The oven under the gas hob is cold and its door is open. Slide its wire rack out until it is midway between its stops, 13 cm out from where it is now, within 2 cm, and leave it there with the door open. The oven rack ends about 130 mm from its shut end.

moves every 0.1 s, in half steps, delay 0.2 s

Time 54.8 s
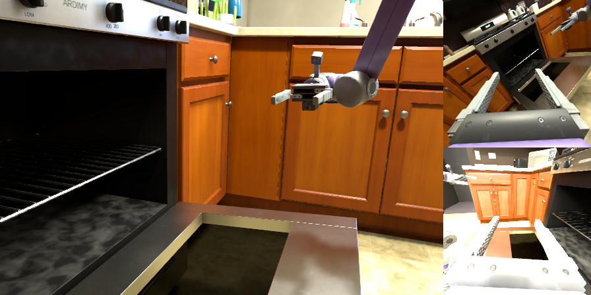C514 R538521443452507412413507548080e592445441 L554504299437507577573537557080e645429298

hold
R490504499504502501500
R477508498510504501495
R463514496518504501500
R447520495524506500497
R436526496528510502500
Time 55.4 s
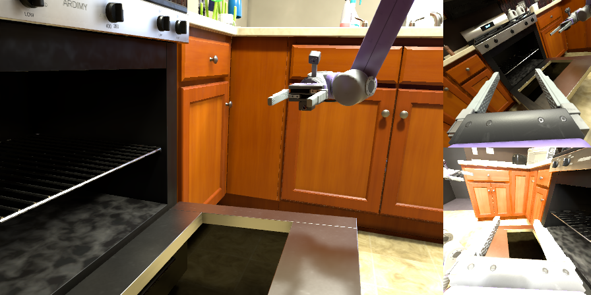C514 R534522442451511414413504550075e591445440 L554504299437507577573537557080e645429298

R430528496531512504497
R428526496534510504500
R428526496533510503497
R429528498533512503500
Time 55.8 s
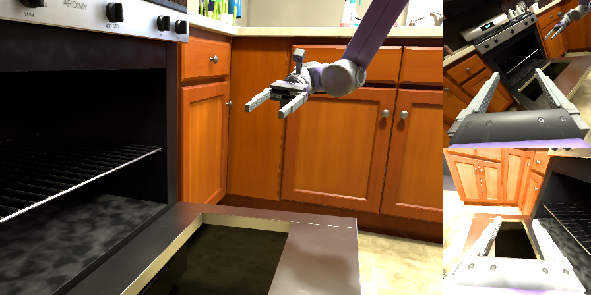C514 R520528441445529422417491555069e590442433 L554504299437507577573537557080e645429298

R428528499534512504497
R428526499534512504500
R428526499533512503497
R429528500533512503500
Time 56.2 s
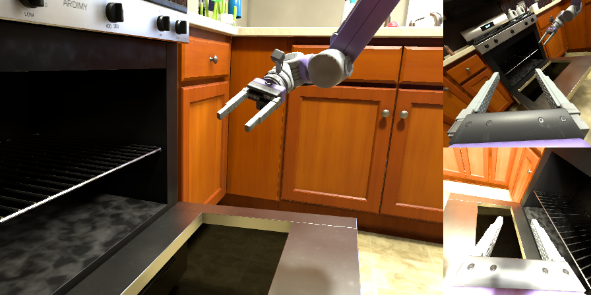C514 R504534441438546436422474557063e589440426 L554504299437507577573537557080e645429298

R429528500534512504496
R429526500534512504500
R429526500533512503497
R428526502533512503500
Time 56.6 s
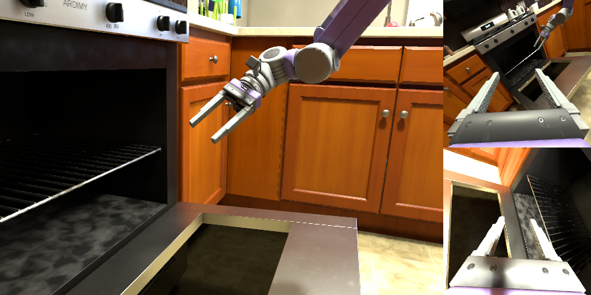C514 R488540441433558455427458554056e587439420 L554504299437507577573537557080e645429298

R429526503534512501497
R431528505534512501500
R431528505534510504497
R431528505534510504500
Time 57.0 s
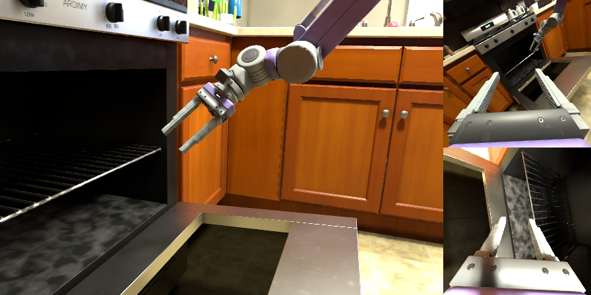C514 R472546441429566477432444548050e583442415 L554504299437507577573537557080e645429298

R431526505533512503497
R432528506533512503500
R432528509533510503497
R437528510531510504500
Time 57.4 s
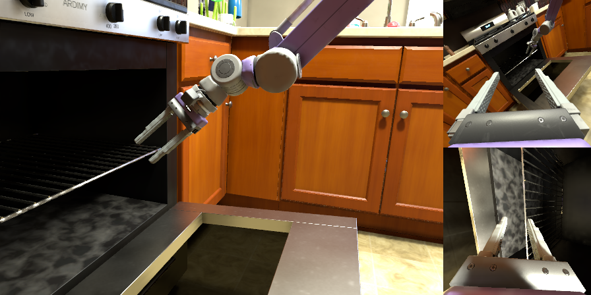C514 R456552442426568500437432537044e577447411 L554504299437507577573537557080e645429298

R444526511529510504500
R455524511524508503500
R469520510518506501500
R483512506511504499500
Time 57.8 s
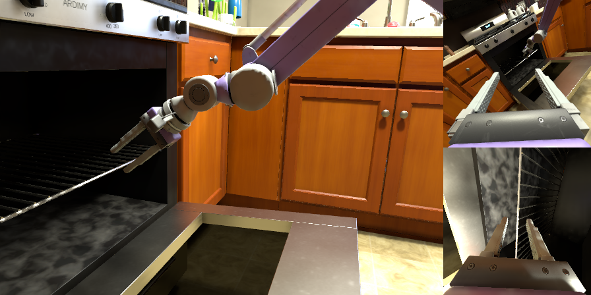C514 R443558445425563520441423525041e569458409 L554504299437507577573537557080e645429298

hold
R500500503501500501500
hold
hold
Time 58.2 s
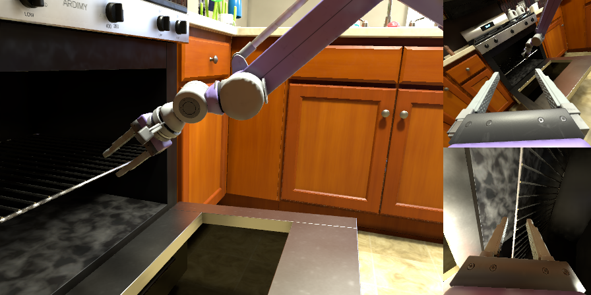C514 R440560446426562526442421520041e566463408 L554504299437507577573537557080e645429298

R493508502
R482518508
R470528516
R461534519
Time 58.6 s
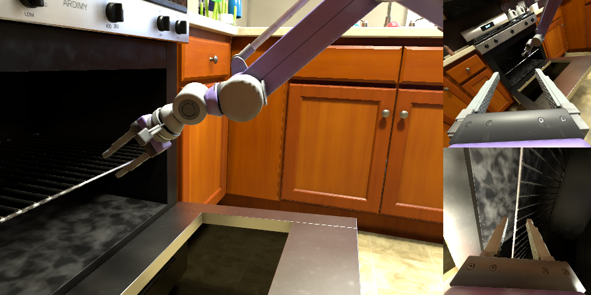C514 R439561446425561526442421520041e566464408 L554504299437507577573537557080e645429298

R463534517
R468528514
R476520508
R485514505
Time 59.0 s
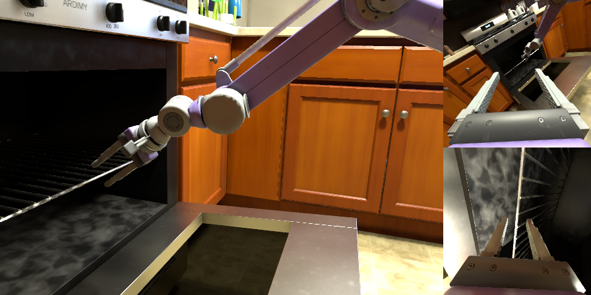C514 R431568450425561526442421520041e561474411 L554504299437507577573537557080e645429298

R492508503
R496502502
hold
R500500500500500500460
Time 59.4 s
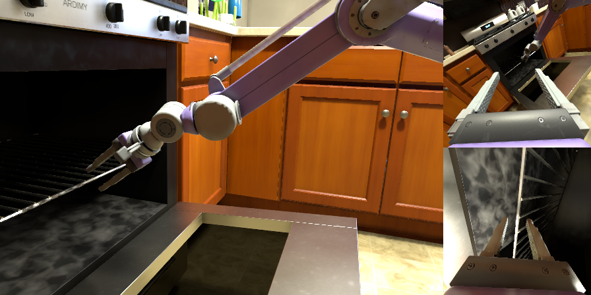C514 R428571451425561526442421520041e560480412 L554504299437507577573537557080e645429298

hold
hold
hold
hold
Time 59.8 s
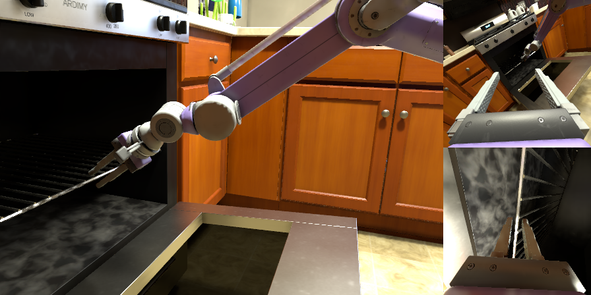C514 R428571451425561526442421520014e559481412 L554504299437507577573537557080e645429298

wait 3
R510498495
R522498493
R540498485
R554498482
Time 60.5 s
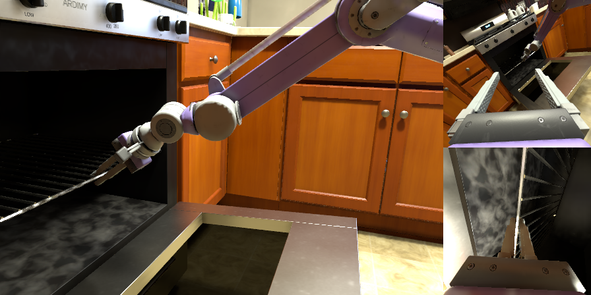C514 R428571451425561526442421520007e560480412 L554504299437507577573537557080e645429298

R567498477
R574498475
R577498472
R575498474
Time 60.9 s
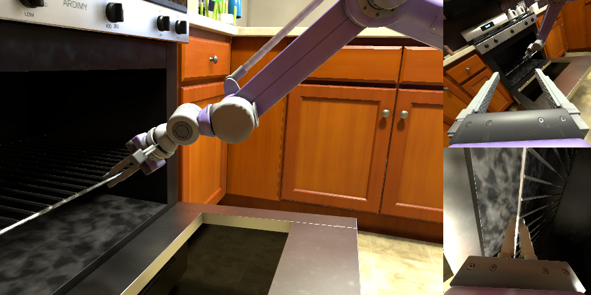C514 R438571448425561526443421520007e562472410 L554504299437507577574537557080e645429298

R568498476
R560498479
R545498484
R532498489
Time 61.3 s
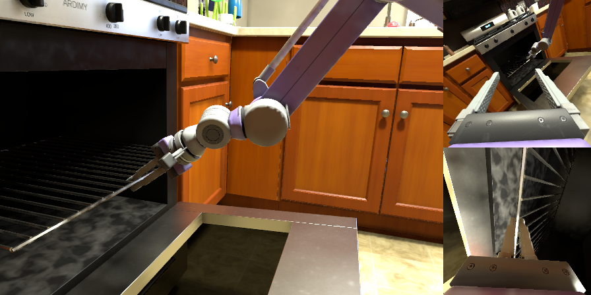C514 R452571443425561526443421520007e566463407 L554504299437507577574537557080e645429298

R521498492
hold
hold
hold
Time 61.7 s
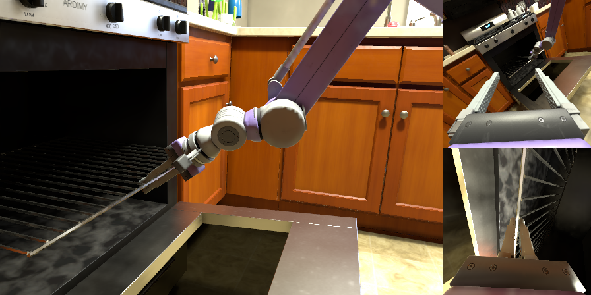C514 R458571441425561526442421520007e567460406 L554504299437507577573537557080e645429298

R507498495499500499533
hold
hold
hold
hold
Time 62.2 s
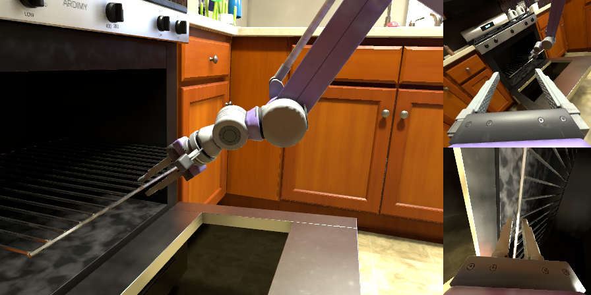C514 R459571440425561526442421520027e567460405 L554504299437507577573537557080e645429298

hold
R507494498
R522484493
R539468487
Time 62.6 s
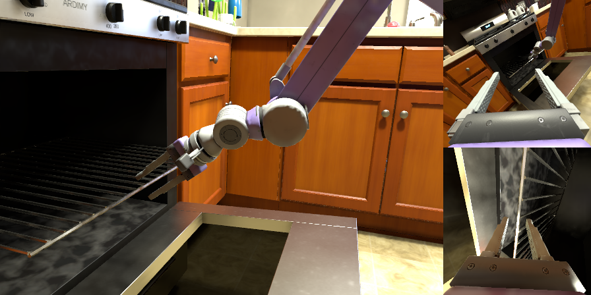C514 R459570440425561526442421520040e568459405 L554504299437507577573537557080e645429298

R556454480
R564446477
R567444477
R559452480
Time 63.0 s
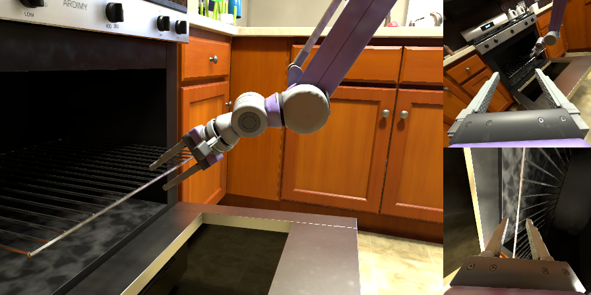C514 R469562437425561526442421520040e573451403 L554504299437507577573537557080e645429298

R545464484
R528478490
hold
hold
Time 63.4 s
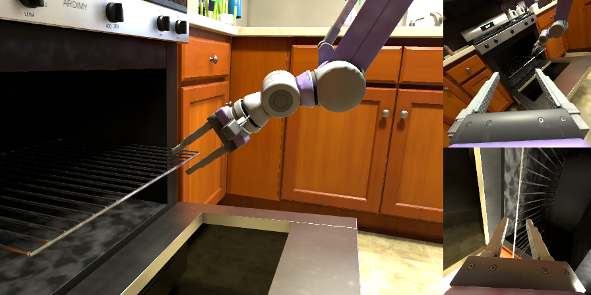C514 R480553433425562526442421520040e584439400 L554504299437507577573537557080e645429298

R500500500
hold
R500500500
hold
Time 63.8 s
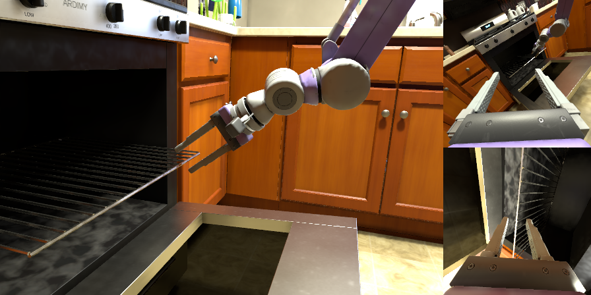C514 R481552433425562526442421520040e585438399 L554504299437507577573537557080e645429298

hold
hold
hold
hold
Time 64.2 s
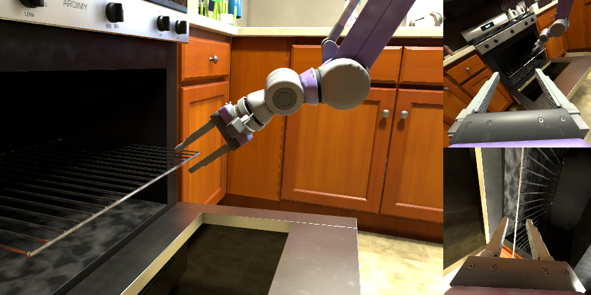C514 R481552433425562526442421520040e585438399 L554504299437507577573537557080e645429298

hold
hold
hold
hold
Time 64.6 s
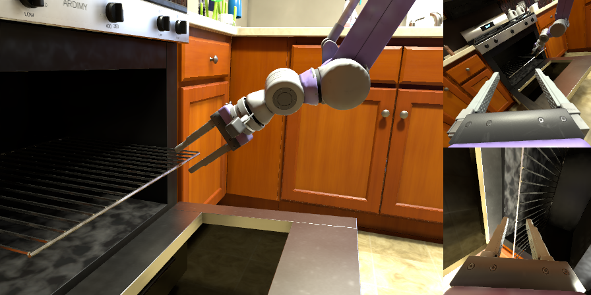C514 R481552433425562526442421520040e585438399 L554504299437507577573537557080e645429298

done
